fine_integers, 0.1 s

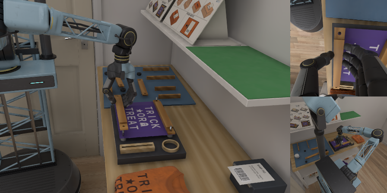R 373 478 107, -1 -5 -100, 16 99 -5, 25, tips 0 -26 175, 30 23 178, 0 22 178, -30 22 178. Base. Camera 1329 225 621, -83 32 -45, 34 94 4
37299,47781,10686,-2450,-31244,820,2458,0,-2568,17542,3034,2256,17777,0,2220,17819,-3034,2228,17780,0,0,0

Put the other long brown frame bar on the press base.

37232,47739,10564,-2443,-31256,817,1005,0,-1018,17015,3034,1529,17561,0,1153,17510,-3034,1355,17482,-14,2,0
